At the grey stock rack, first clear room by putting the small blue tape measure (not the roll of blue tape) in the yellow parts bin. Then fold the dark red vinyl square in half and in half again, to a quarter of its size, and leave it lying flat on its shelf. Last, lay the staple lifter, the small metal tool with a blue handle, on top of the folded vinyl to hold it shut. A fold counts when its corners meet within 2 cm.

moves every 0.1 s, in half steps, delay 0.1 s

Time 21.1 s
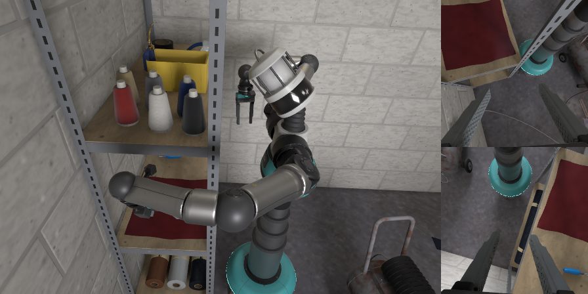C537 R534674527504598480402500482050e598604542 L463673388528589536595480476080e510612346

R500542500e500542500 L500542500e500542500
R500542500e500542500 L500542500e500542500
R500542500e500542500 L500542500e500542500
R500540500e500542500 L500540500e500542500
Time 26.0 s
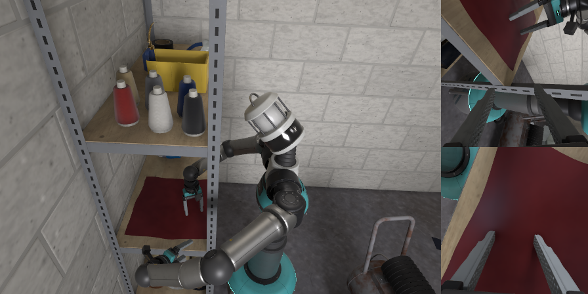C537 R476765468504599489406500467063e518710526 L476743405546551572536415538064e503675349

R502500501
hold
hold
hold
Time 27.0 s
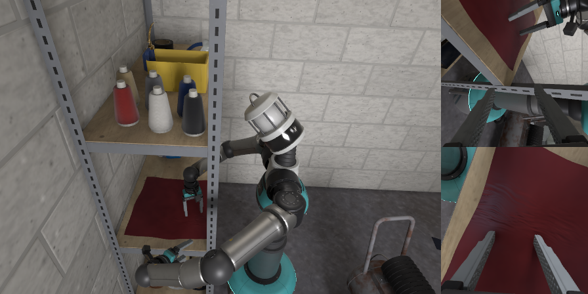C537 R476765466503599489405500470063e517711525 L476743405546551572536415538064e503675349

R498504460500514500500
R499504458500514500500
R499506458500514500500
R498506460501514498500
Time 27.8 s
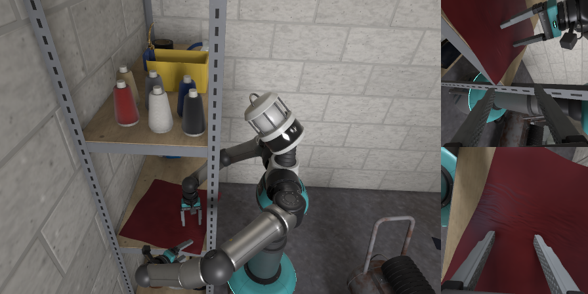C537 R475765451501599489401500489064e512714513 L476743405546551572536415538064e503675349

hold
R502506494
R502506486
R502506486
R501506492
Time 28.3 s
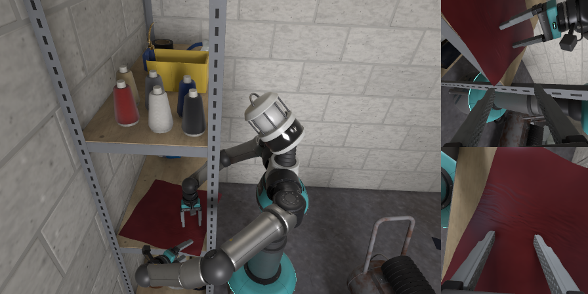C537 R475765449501599489401500489064e512714512 L476743405546551572536415538064e503675349

R501506496
hold
hold
R503476499497500497500 L501508503501498498500
R500446500492502498500 L505516504
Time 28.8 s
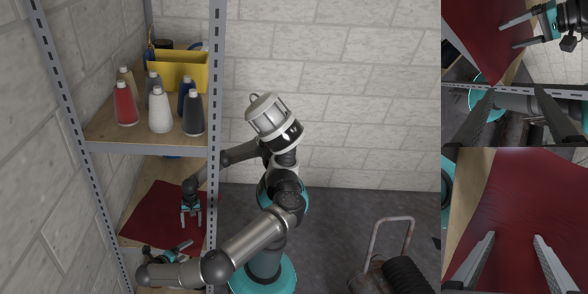C537 R475765448501599489401500489063e511714512 L476743405546551572536415538064e503675349

R493432508476510496500 L507520504501496498500e503520497
R491434514456518492500 L507522504499496496500e505526497
R490448518444522486500 L507524504499496496500e504524499
R491458522438524484500 L506524506501496496500e501514504
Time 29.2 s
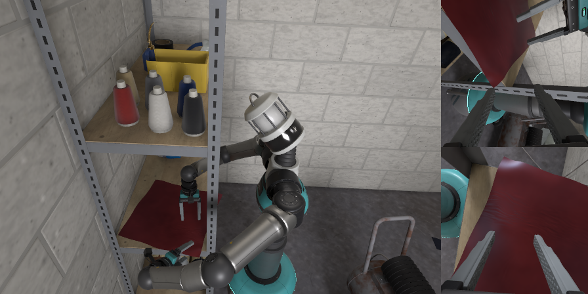C537 R474752450503596471400502496064e514712519 L478747406546550573533414538064e504679349

R491464527436522484500 L506524506501496496500e498514506
R495466534435520485500 L506526506499496496500
R502466545436516490500e577520535 L507526504499494496500
R513464557437510499500e583520531 L506524506501494496500
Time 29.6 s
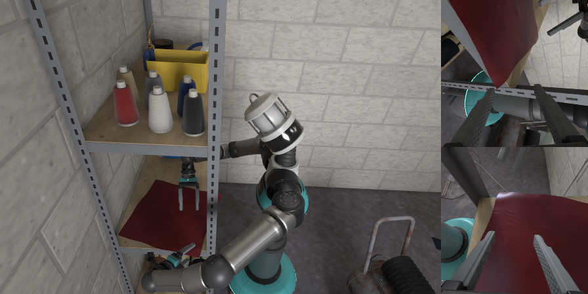C537 R472743456505571430401515508064e528714531 L479753407545548575529413539064e504682350

R531472567450504518500e593510536 L506522506501496496500
R548480574469500536500e605498540 L504520506
R559490571492498550500e609484539 L505518504501496498500
R562500562509496556500e609476533 L505518504499496496500
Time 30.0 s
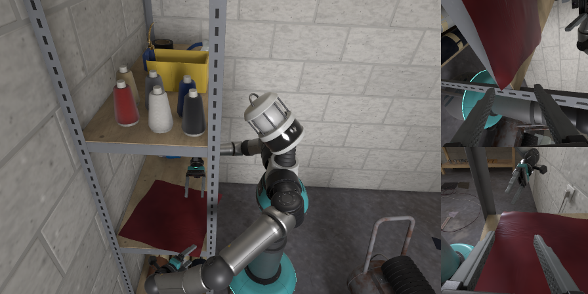C537 R478737471495541409400505508064e548716539 L480758408544547576526412539064e504686351

R562506556520494557500 L504516501
R559508553524492556500 L503512503501498498500
R557512550530492558500
R558514548534492557500e608498472
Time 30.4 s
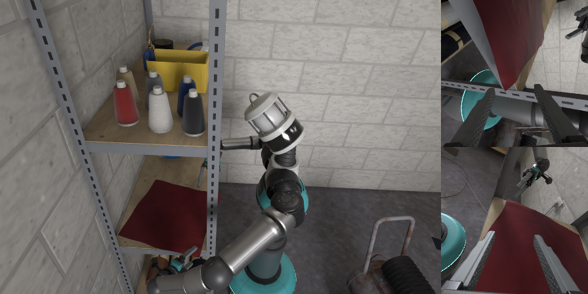C537 R491737485478546414407463503064e571710544 L481761409544546577522411540064e504688352

R558516548539490555500
R556518547542490553500
R553524544542490551500
R550530541542490547500
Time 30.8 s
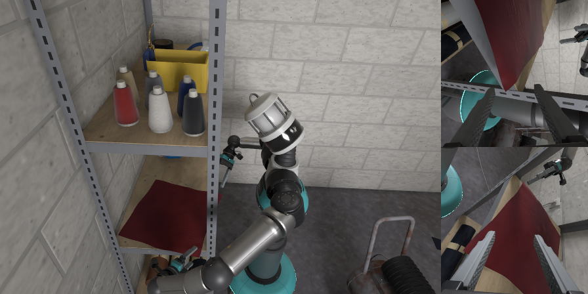C537 R504741495460557428431430482064e595710536 L481761409544545578522411540064e504688352

R540540532536490537500e560520417
R529552522527492528500e538528420
R513558511515496518500e517522447
R507558504508498507500e502516473
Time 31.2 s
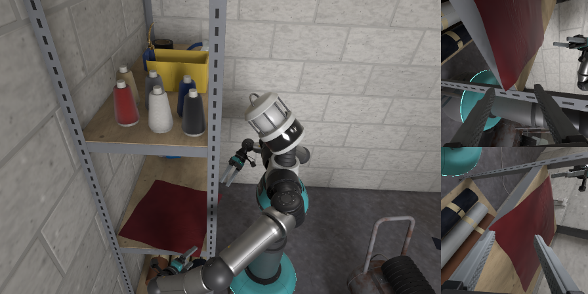C537 R513750503447561441455421459064e609713519 L481761409543546578522411540064e504688352

R502536501
hold
hold
R500500500
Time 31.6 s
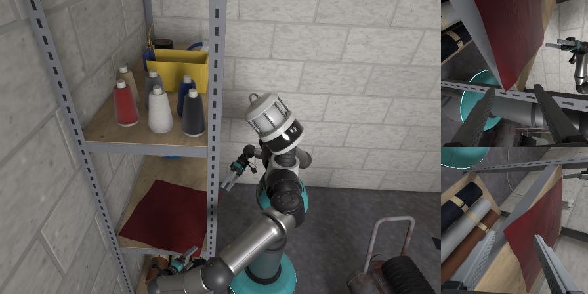C537 R514757503445561443458421456064e610715515 L482761409543546578522411540064e504688352

R498502499 L500502500
R491512495 L505508510
R484520491498500499500 L512516521
R480524485 L516522528
R480526483 L518522529
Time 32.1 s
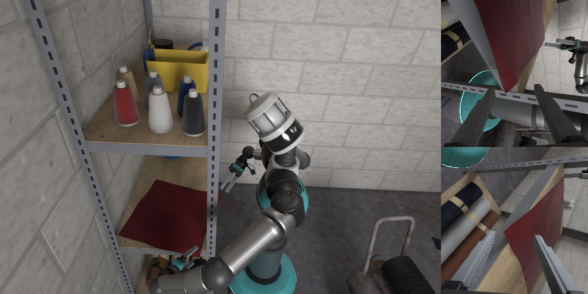C537 R512760502445561443458421456064e608717515 L483763411544546578522411540064e504689353

R482522484 L516520528
R487514487 L512514523
R494506494 L508508513
R499502497
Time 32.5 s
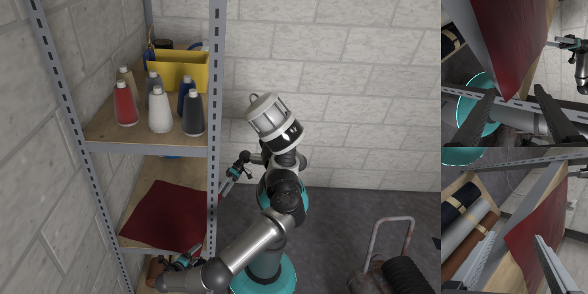C537 R508764499445561443457421456064e605720514 L486767417544545578522411540064e504691354

hold
R500500500500502500460 L500500500500502500460
R500500500500502500460 L500500500500502500460
R500500500500500500460 L500500500500500500460
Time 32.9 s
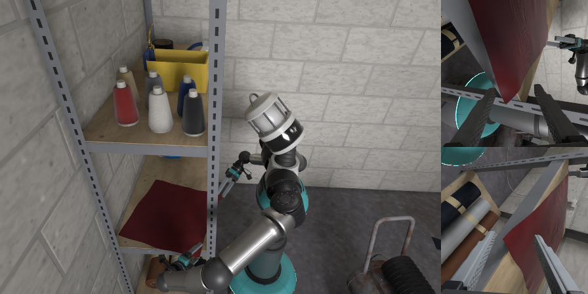C537 R508765499445561443457421457061e605720514 L486767418544546577523411540063e504692354

R500500500500498500460 L498500499500500500460
R500500500500500500460 L498500499500500500460
R500500500500500500466 L500500500500500500464
hold
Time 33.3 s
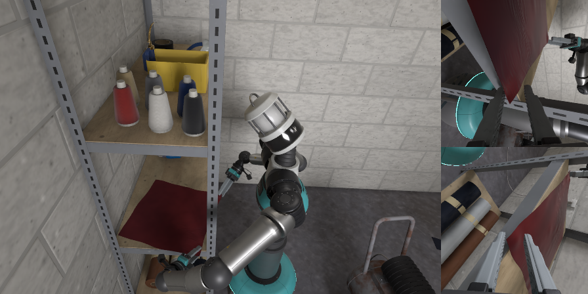C537 R508765499445561443457421457025e605720514 L486767418544546577523411539027e504692354

hold
L501498503500500500500
hold
hold
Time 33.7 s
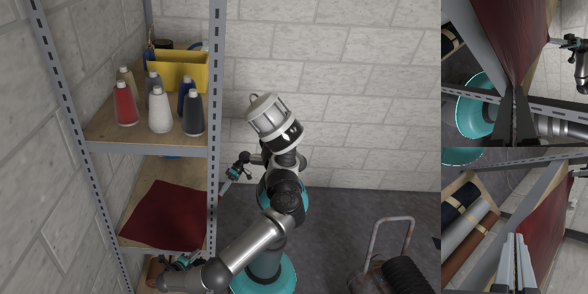C537 R508764498445561443457421456001e605720514 L486766418544545578522411539002e504691354

L498510499
hold
hold
R500492500493500489500 L498500499494498486500
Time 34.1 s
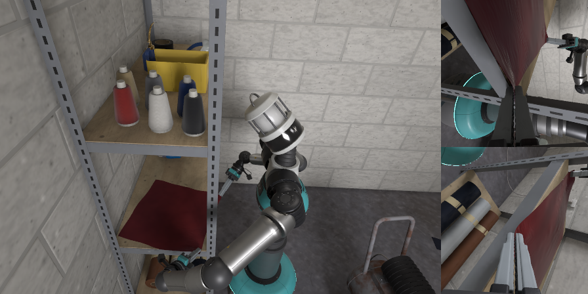C537 R508764499445561443457421456001e605720514 L487766418545544578522410538002e504692354

R500484500486498477500 L500488500491496468500
R500478500481496469500 L501474503492496453500
R503470499476496463500 L502460501495496444500
R503458499473498460500 L504450501492494439500
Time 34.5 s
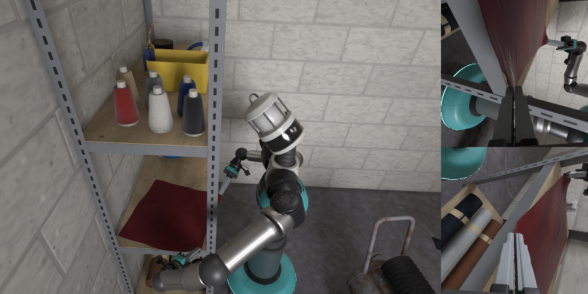C537 R508762498455563436447424463001e600719521 L486764418552538577502410543002e501693358

R503448499472500457500 L504440501491492436500
R505434497472502457500 L504426501491492436500
R505420497472504457500 L504416501489492436500
R505410497475506460500 L504408499490492440500
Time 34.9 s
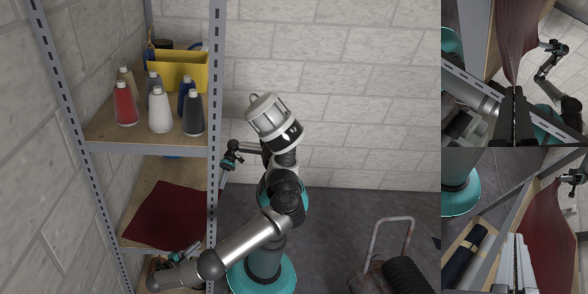C537 R509750498475559423425438477001e590716533 L487751418560516579459422547002e500695363

R503404499476510463500 L503402499491490444500
R498402499479514466500 L498400499489488448500
R491404501481516467500 L491402501491488451500
R477410505482520465500 L475410505491486449500e517474468
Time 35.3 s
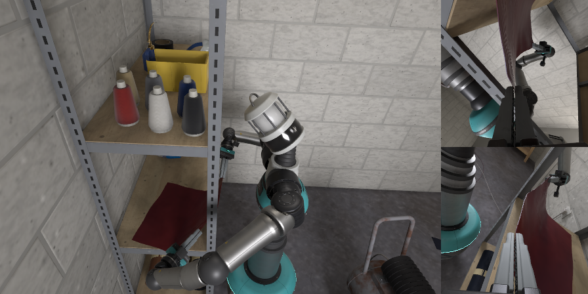C537 R509730498485550415409458492001e585710541 L487730418556497583428450548002e502686354

R462426509483522461500 L459424510492484447500
R441466513486524460500 L441464515489482444500
R429510517488526458500 L427506518487482443500
R428542521491526462500 L424540520487484448500
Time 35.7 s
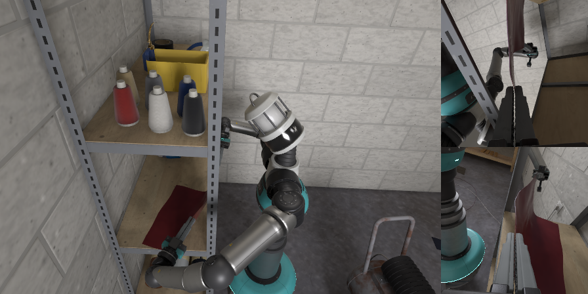C537 R502715499485544411401486509001e576702549 L479714420542484589410486540002e504682350

R433558518493524462500e450472519 L431558518486484451500
R438560518496526461500 L436558517483482448500
R439554518497528457500 L436552517480480443500
R444548518499526458500 L438546516480482445500
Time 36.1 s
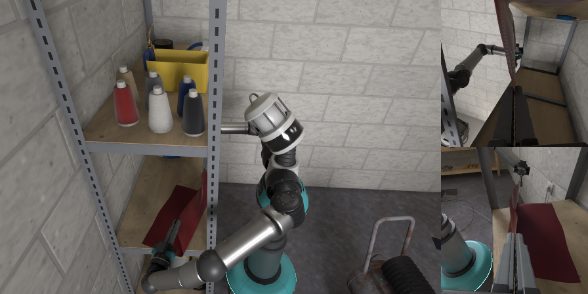C537 R486725503483543411405517527001e564696553 L463725424524481595408526528002e500692360

R449544515500524460500 L445542514481484450500
R458536512501520465500 L455534511482488457500
R468526509500514473500 L464528507486490466500
R480516504500508485500 L479516506492494480500
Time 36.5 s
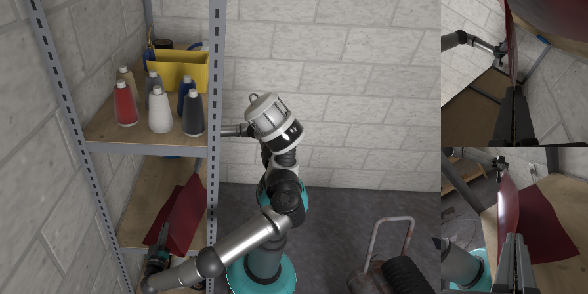C537 R475734506482547414420545541001e553698551 L451734427506489599422562512002e499696366

L493506502
hold
hold
hold
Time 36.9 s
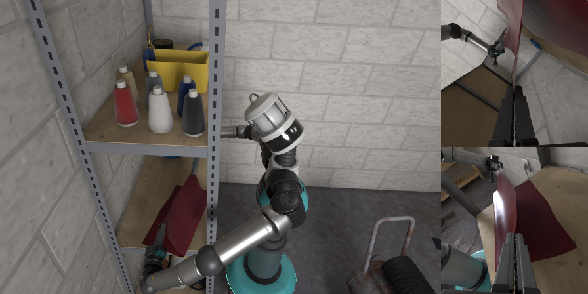C537 R473736506482548414425550544001e550700550 L449736428503493600428569507002e498697367

hold
R483510501502504494500 L479508500496494494500
R466520502504506487500 L458518499490488486500
R453530502506510481500 L445530501485484476500
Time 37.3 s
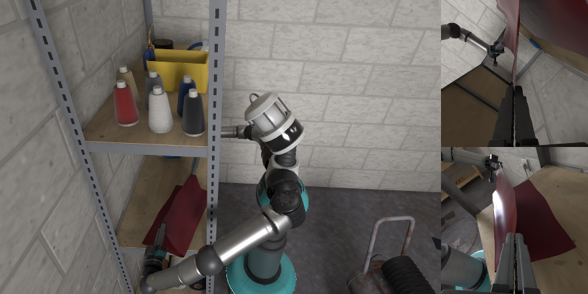C537 R471737506482549415426550545001e549700550 L447737428501494600429570505002e498697368

R448538504510514476500 L439540501479478468500
R453548508514514469500 L446552506472474462500
R459556510516514463500 L453560508466474455500e495472484
R465558510519512462500 L462562507461476452500e491468489
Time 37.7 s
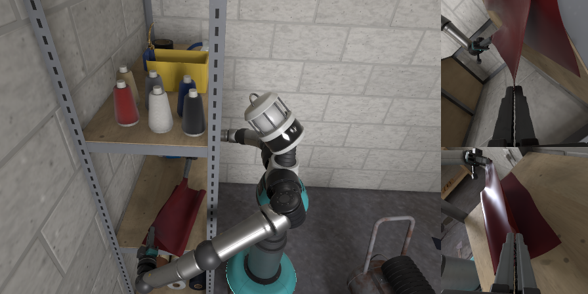C537 R461745507485557419440560554001e536703544 L435745428487511599447583484002e497698372

R472554510521510461500 L467558506458480453500e487468506
R476544509520506464500 L473550506460484460500e480478523
R480536508516502471500 L479540506466490468500e484490537
R487526506511502480500 L485528501476492477500
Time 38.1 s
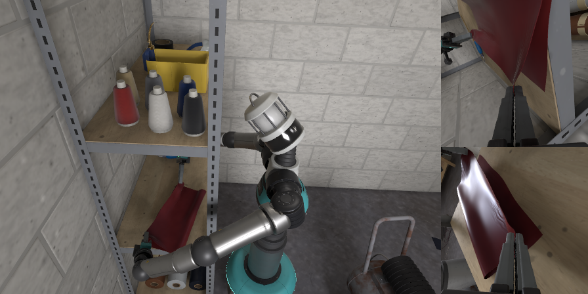C537 R454757508499570429463566565001e519702534 L428758430482544588481586453002e494692373

R492516504508502488500 L489516501486494485500
R499508504504500493500 L496508501492498491500
L498504499
hold
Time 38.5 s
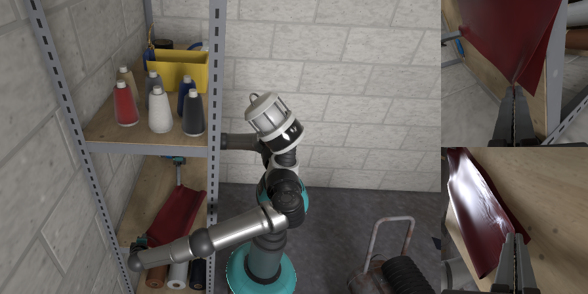C537 R452761509506574433470566569001e509698526 L426762431485557581493581442002e492692380

hold
R499500502500500500514 L498500499500498500514
L500500500500500500500
L500498500
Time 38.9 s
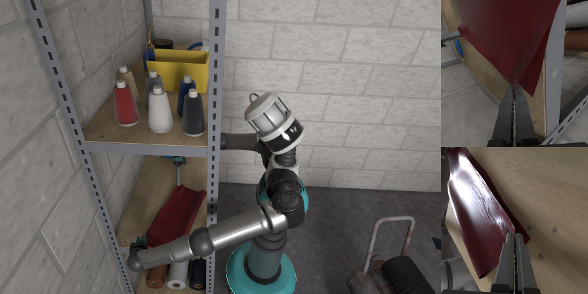C537 R452761509506574433470566569004e509698526 L426762430485557581494581442007e492693380

hold
hold
R499484510 L504488487499500502500
R497460530501500503500 L509468465501502504500
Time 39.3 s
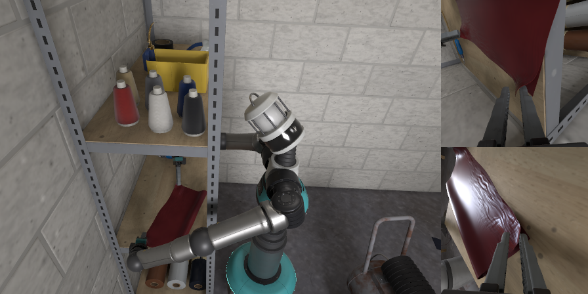C537 R452761509506574433470566569015e509698526 L426762430486557581493581442016e492693381

R493448534504500508500 L516448451502514513500
R493452521506498513500 L527440456504530527500
R492466504511498518500 L533446469505542542500
R493478489515498524500 L536460480509548549500
